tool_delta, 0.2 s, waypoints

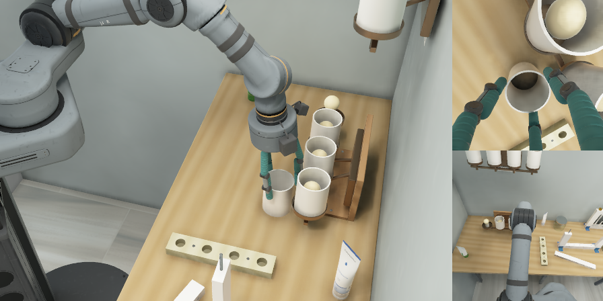R 116 925 847, 13 99 -1, 99 -13 -7, 70. Camera 1010, 0 70 72, 100 0 0

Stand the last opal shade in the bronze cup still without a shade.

R502504469500500500496
